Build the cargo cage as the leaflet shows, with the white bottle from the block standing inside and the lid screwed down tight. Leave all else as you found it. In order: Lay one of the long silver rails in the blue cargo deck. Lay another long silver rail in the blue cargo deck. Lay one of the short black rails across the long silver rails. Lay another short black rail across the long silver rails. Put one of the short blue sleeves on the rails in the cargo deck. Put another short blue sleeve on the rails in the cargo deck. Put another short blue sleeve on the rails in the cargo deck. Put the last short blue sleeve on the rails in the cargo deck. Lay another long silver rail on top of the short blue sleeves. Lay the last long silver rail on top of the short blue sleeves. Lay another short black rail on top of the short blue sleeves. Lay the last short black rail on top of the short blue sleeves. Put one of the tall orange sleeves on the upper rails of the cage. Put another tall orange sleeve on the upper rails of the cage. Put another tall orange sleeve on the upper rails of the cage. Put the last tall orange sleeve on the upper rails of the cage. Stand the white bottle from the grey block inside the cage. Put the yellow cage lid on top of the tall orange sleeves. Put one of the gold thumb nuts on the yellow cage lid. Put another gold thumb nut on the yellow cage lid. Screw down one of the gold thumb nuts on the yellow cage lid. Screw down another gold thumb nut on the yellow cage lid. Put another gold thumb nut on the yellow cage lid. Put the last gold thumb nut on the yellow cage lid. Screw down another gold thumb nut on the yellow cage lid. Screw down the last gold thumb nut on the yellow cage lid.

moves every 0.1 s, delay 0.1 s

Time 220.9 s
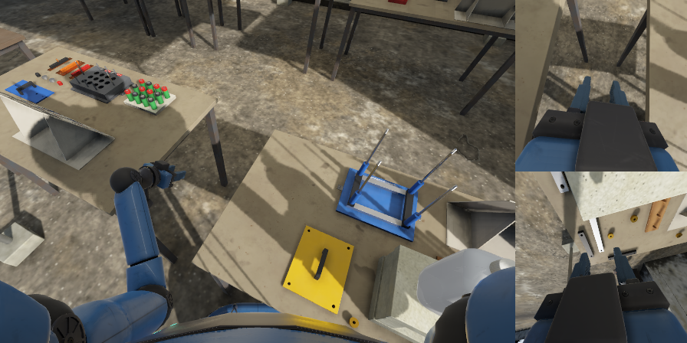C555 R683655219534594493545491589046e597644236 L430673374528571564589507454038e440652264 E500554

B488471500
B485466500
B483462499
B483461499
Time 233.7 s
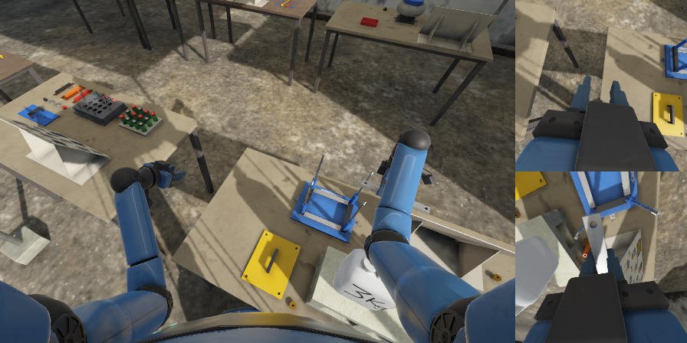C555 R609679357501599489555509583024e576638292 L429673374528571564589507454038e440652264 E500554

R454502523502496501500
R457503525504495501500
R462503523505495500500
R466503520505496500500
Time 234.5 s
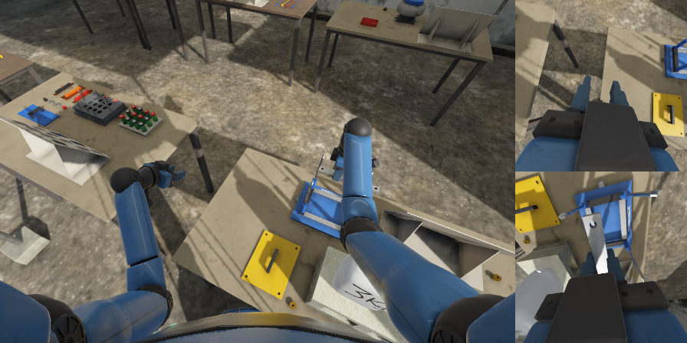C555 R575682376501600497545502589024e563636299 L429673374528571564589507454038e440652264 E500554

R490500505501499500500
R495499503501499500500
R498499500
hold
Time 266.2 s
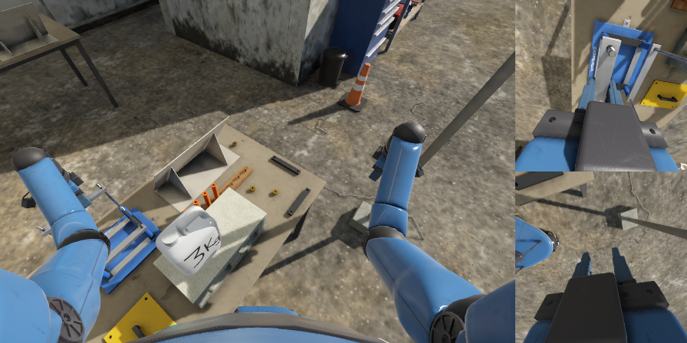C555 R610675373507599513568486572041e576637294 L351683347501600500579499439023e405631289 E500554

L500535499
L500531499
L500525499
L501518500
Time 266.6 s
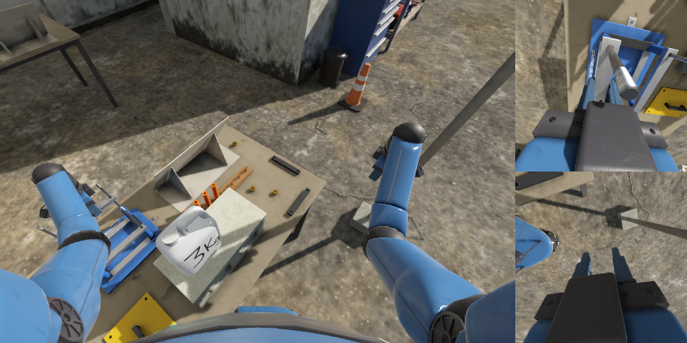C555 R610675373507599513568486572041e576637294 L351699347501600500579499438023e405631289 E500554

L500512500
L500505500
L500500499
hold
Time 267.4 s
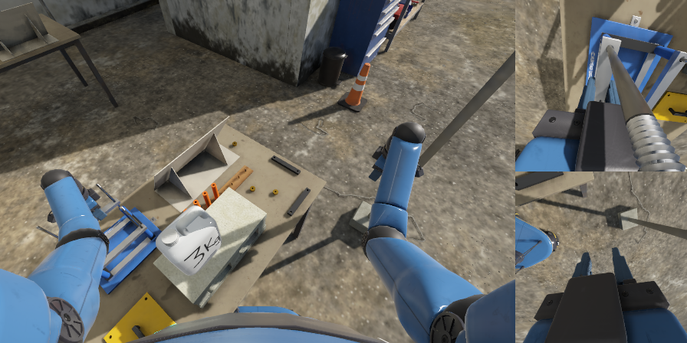C555 R610675373507599514568486572041e576637294 L351705347501600500579500438023e405630290 E500554

R500520499e500520500 L501519500e501520500
R501522500e500521500 L500521500e501521500
R501519500e500521500 L500519500e501522500
R500512500e500515500 L500512499e501516499
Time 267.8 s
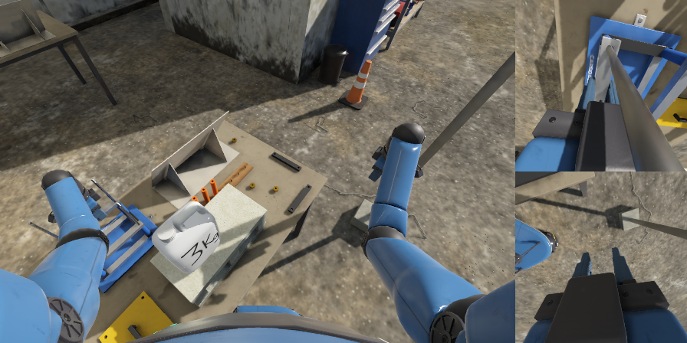C555 R610676373507599513568486572041e576636294 L351706347501600500579500439023e405629290 E500554

R500504499
hold
hold
hold
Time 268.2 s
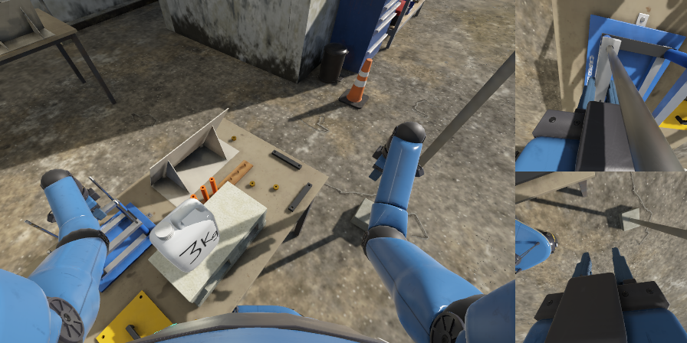C555 R610675373507599513568486572041e576637294 L351705347500600500579500438023e405630290 E500554

hold
L501501500500500500517
hold
R500500500
hold
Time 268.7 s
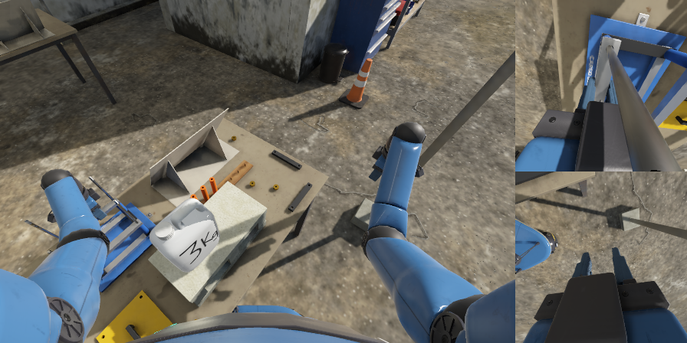C555 R610675373507599513568486572041e576637294 L351705347500600500579500439030e405630290 E500554

hold
L499499500
L499496500
L500487500
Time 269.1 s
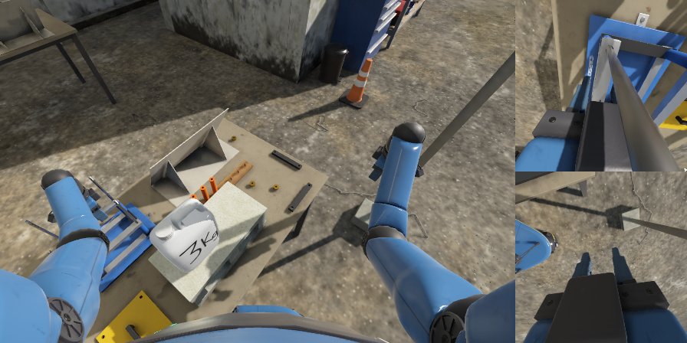C555 R610675373507599513568486572041e576637294 L351705347500600500579500438040e405630290 E500554

L500477500
L500468500
L500461500
L500455500500499500500
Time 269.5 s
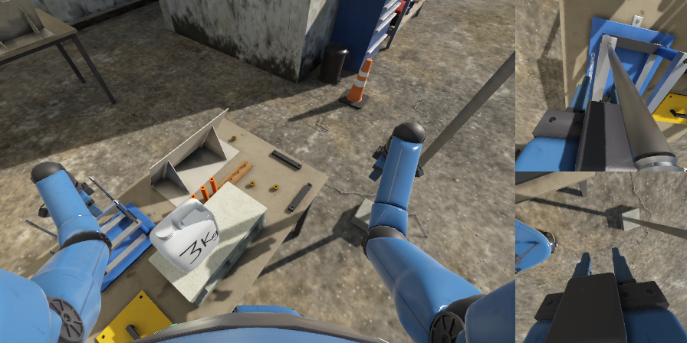C555 R610675373507599513568486572041e576637294 L351694347500600500579500438040e406631289 E500554

L500450501
L499449502500500500500
L495449505501500501500
L489452511503500503500
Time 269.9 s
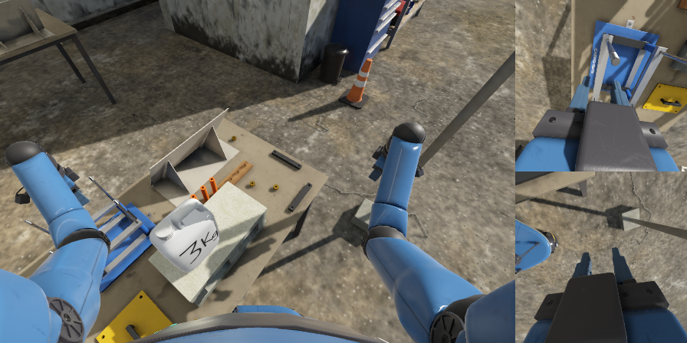C555 R610675373507599513568486572041e576637294 L351672348499600501579501439040e405630290 E500554

L485455516504500504500
L484460517504500504500
L486465515505500504500
L489472512504500504500
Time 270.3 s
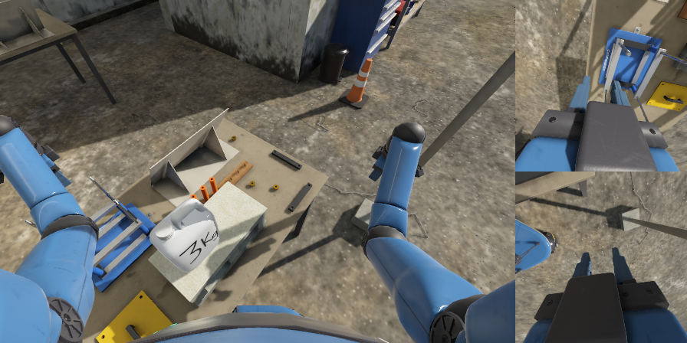C555 R610675373507599513568486572041e576637294 L345653354493600507579510440040e400623295 E500554

L492479508503500503500
L496489504
hold
hold
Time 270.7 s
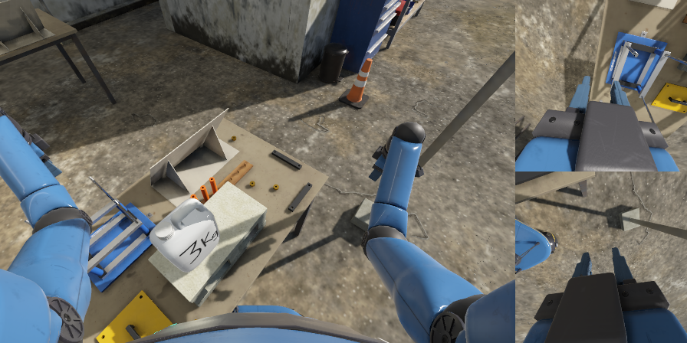C555 R610675373507599513568486572041e576637294 L342646357490599511579515440040e398619297 E500554

hold
B501498502
B502492507
B504484514
B506477521
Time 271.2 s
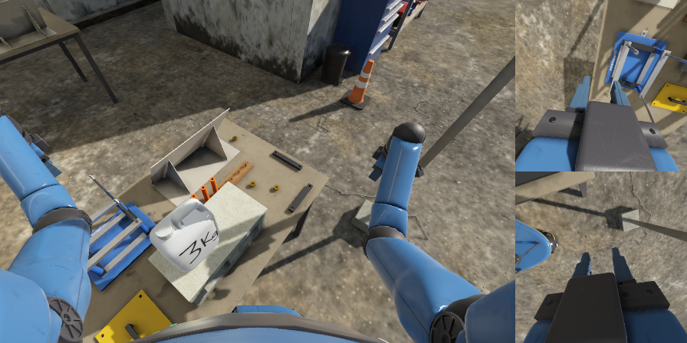C555 R611675374507599514568485572041e577637294 L342647357490599511579514440040e399619298 E500554

B508471527
B510464533
B512458539
B514453545
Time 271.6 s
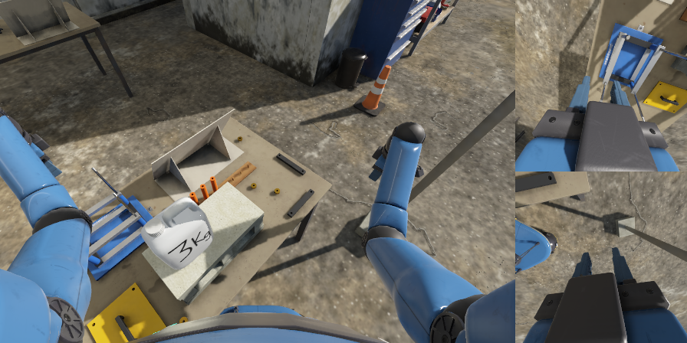C555 R610675374507599514568485572041e576637294 L342646357490599511579515440040e398619297 E500554

B516448550
B517443554
B518440557
B520437559
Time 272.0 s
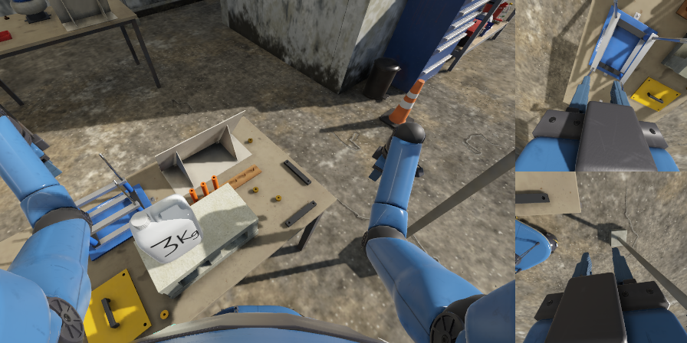C555 R610675374507599514568485572041e575637292 L342646357490599511579514440040e397619299 E500554

B521434561
B521433563
B521433564
B521433564
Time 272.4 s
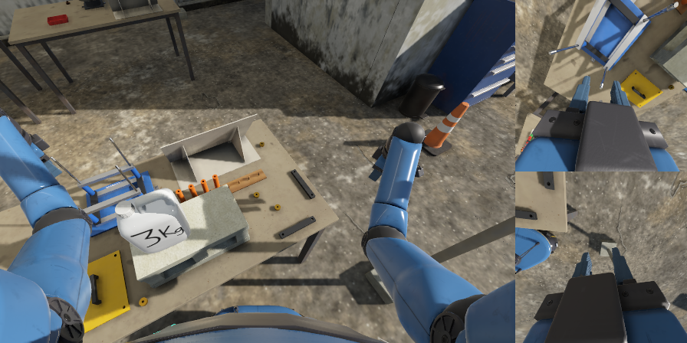C555 R610675374507599514568486572041e574637292 L342646357490599511579515440040e396619299 E500554

B520434563
B520436561
B519438559
B518440556
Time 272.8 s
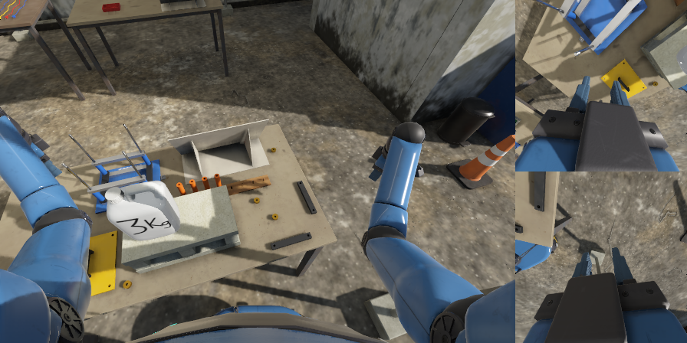C555 R610675374507599513568486572041e576637294 L342646357490599511579515440040e398619297 E500554

B517445552
B515449548
B513454543
B511460537
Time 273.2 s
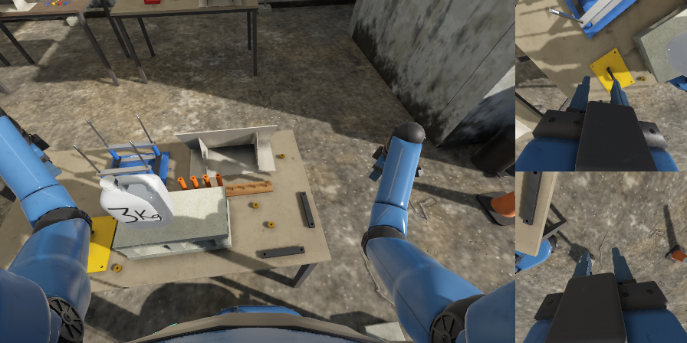C555 R610676373507599513568486572041e574637292 L342646357490599511579515440040e396619298 E500554

B510467531
B508473526
B505479520
B503487512
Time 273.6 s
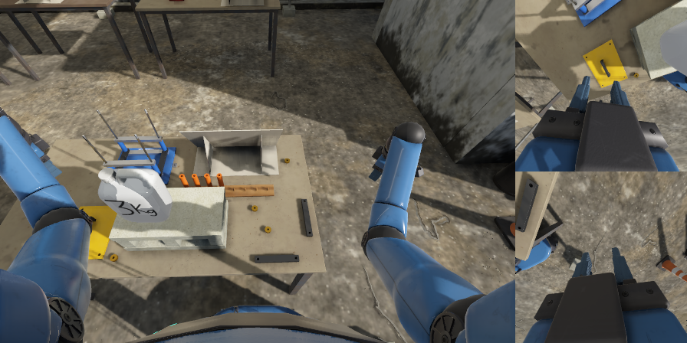C555 R610676373507599513568486572041e575637293 L342646357490599511579515440040e397619297 E500554

B501494505
hold
hold
hold
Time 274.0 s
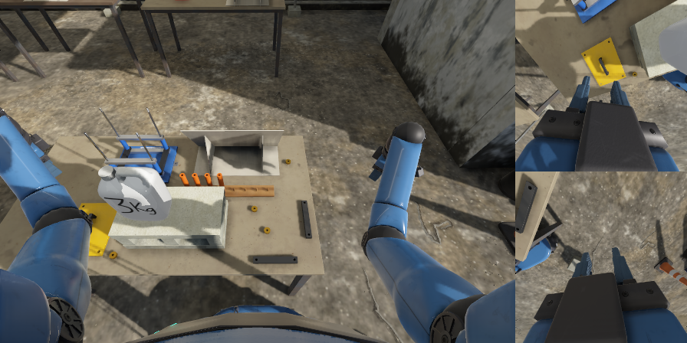C555 R610675373507599513568486572041e576637294 L342646357490599511579515440040e398619297 E500554

hold
hold
hold
hold
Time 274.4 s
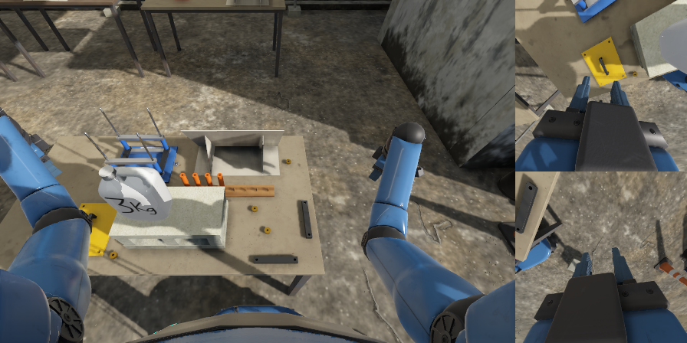C555 R610675373507599513568486572041e576637294 L342646357490599511579515440040e398619297 E500554

hold
R491505500500503501506
R483511501500506502500
R478516501499508502500
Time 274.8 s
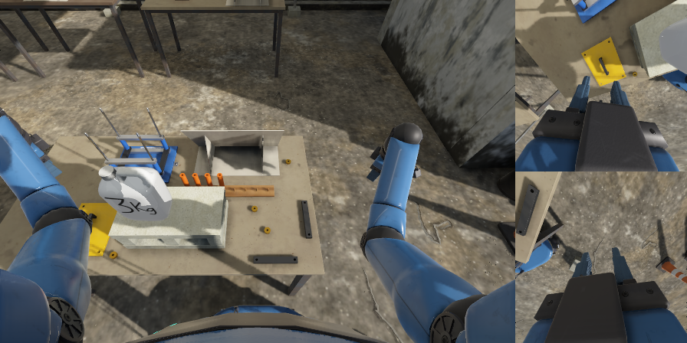C555 R608677374506599513570486570041e576637294 L342646357490599511579515440040e398619297 E500554

R474518500499510502500
R469522499499512503500
R465524498499513503500
R462525495498515503500
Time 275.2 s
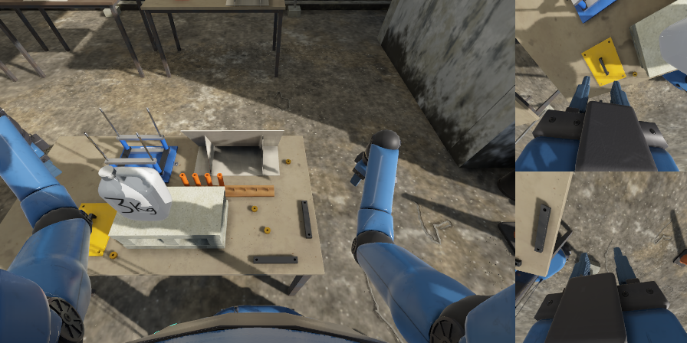C555 R595686373504599511581490558047e570640292 L342646357490599511579515440040e398619297 E500554

R460527493498516504500
R460528491498516503500
R461528489498516503500
R462527487498515502500
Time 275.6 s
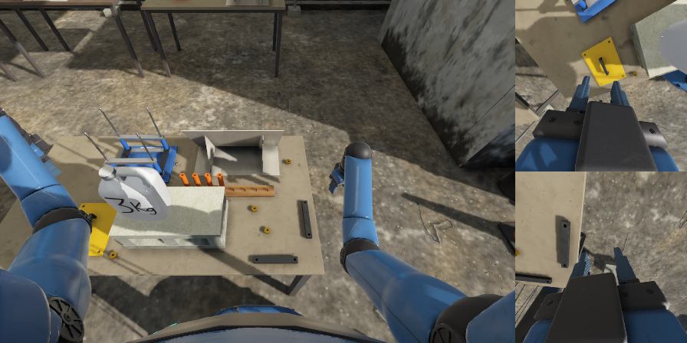C555 R578698370502600507593496536047e564643288 L342646357490599511579515440040e398619297 E500554

R464525486498515502500
R469522486498514502500
R473519487498512501500
R478517488498510501500
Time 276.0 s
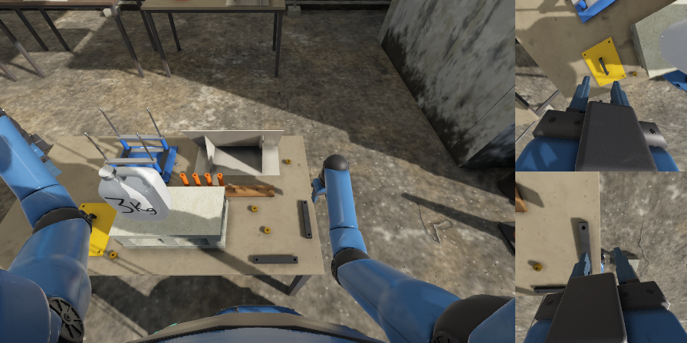C555 R563709364501600503599499515047e558646283 L342646357490599511579515440040e398619297 E500554

R482514489498508501500
R485511491499507501500
R489508493499505501500
R493505495499503500500
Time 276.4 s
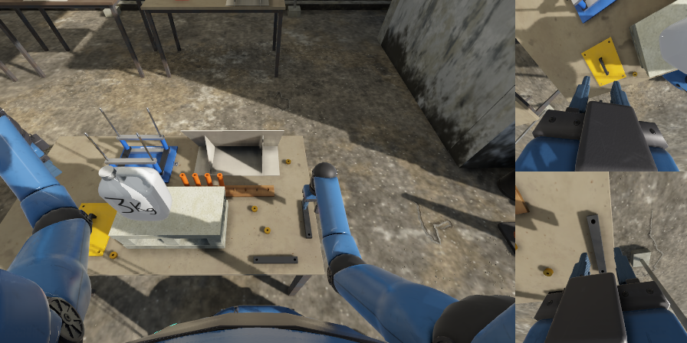C555 R555715360500600501600500503047e555647280 L342646357490599511579515440040e398619297 E500554

R496503497500502500500
hold
hold
hold
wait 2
